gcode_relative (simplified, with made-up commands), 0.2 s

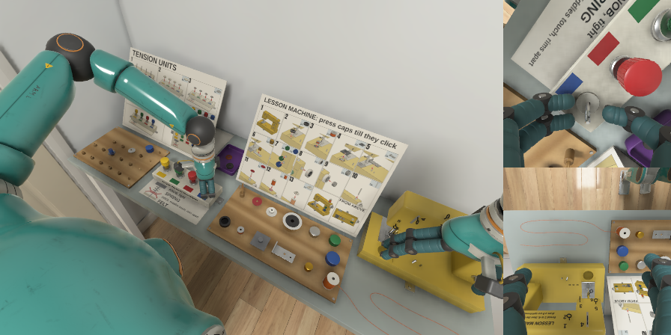R 355 -466 245, 0 0 -100, 0 100 0, 126, tips 0 -75 146, 12 74 147, -12 74 147. L 435 66 34, 0 0 -100, 80 60 0, 28, tips 0 24 130, 12 -21 131, -12 -20 130. Base. Camera 78 -225 656, 61 25 -75, 44 -90 6

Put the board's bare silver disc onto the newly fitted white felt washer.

T2 G91 G1 X-0.1 Y0.6 Z18.8 A0.0 B0.0 C0.0 S36.3
T2 M100 (index) 0.0 -1.4 0.4
T2 M100 (middle) 0.0 -1.5 0.4
